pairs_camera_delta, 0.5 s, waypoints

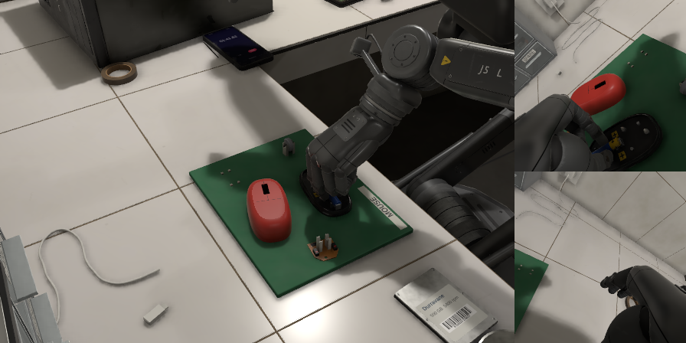R 19 -281 850, 4 76 65, -96 22 -19, 96, tips 15 -12 123, 21 106 124, 4 106 125, -13 107 122, -28 104 102. L 108 28 809, 4 76 65, 91 -29 29, 0, tips 15 -37 124, 16 -58 125, 7 -44 66, -10 -40 58, -21 -40 53. Camera 1339, -4 -76 -65

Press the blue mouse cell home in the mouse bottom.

R: position x=+0 y=+0 z=+0 | L: position x=-1 y=-13 z=-12 grip=+3 thumb thumb_x=+0 thumb_y=+4 thumb_z=+0 index index_x=+0 index_y=-4 index_z=+0 middle middle_x=+0 middle_y=+0 middle_z=+1 ring ring_x=+0 ring_y=+0 ring_z=+2 little little_x=+0 little_y=+0 little_z=+2
